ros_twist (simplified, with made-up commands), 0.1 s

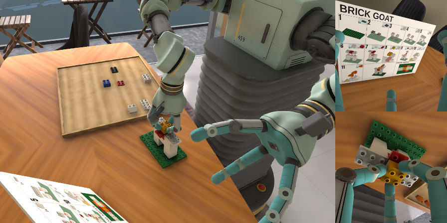R 471 91 860, 1 -9 -100, 8 -99 9, 26, tips 0 -16 144, 20 10 145, -22 10 145. L 539 399 1049, 92 -2 -39, 30 -57 76, 142, tips 0 82 147, 71 -41 147, -71 -41 147. Base. Camera 718 524 1345, -38 -66 -65, -88 47 4

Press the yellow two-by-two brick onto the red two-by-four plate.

right_twist: {linear: {x: -0.009, y: 0.003, z: -0.003}, angular: {x: 0.00, y: 0.00, z: 0.00}}
right_gripper: {position: 0.011}
right_thumb: {thumb_x: 0.000, thumb_y: 0.000, thumb_z: 0.000}
right_index: {index_x: 0.000, index_y: 0.000, index_z: 0.000}
right_middle: {middle_x: 0.000, middle_y: 0.000, middle_z: 0.000}
left_twist: {linear: {x: 0.000, y: 0.000, z: 0.000}, angular: {x: 0.00, y: 0.00, z: 0.00}}
left_gripper: {position: 0.142}
left_thumb: {thumb_x: 0.000, thumb_y: 0.000, thumb_z: 0.000}
left_index: {index_x: 0.000, index_y: 0.000, index_z: 0.000}
left_middle: {middle_x: 0.000, middle_y: 0.000, middle_z: 0.000}
cmd_vel: {linear: {x: 0.000, y: 0.000}, angular: {z: 0.00}}
